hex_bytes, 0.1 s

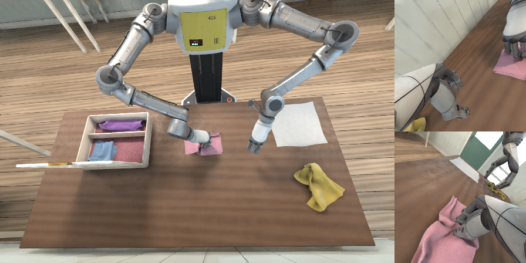R -53 981 415, -1 100 0, 100 1 1, 0, tips 17 39 136, 26 56 136, 7 55 136, -11 52 132. L 192 896 369, 0 100 0, 41 0 91, 53, tips 13 -17 134, 25 -85 135, 6 -86 136, -11 -86 132. Base. Camera 999, -8 89 44, 100 9 0

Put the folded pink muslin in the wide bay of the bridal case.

7FC8097E1800800800FFF8038117FA8008008008008008008008008008008008008008008007D3800800800800800800800800800800800800800800800
